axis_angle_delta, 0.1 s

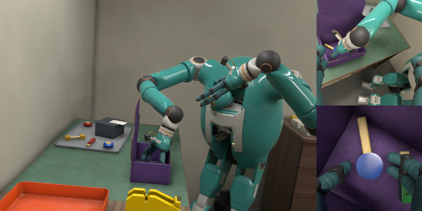R 539 -72 27, 33 -15 -93, -29 -96 5, 54, tips 0 -36 145, 12 35 146, -12 35 146. L 450 107 363, -8 -84 -54, -92 -15 36, 126, tips 0 75 145, 12 -74 147, -12 -74 147. Base. Camera 1415 684 548, -74 -63 -22, -66 75 8

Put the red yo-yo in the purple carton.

right position: 0.0 0.0 0.8; gripper: 5.4; thumb: 0.0 0.0 0.0; index: 0.0 0.0 0.0; middle: 0.0 0.0 0.0
left position: 0.0 0.0 0.0
base: 0.0 0.0 0.0
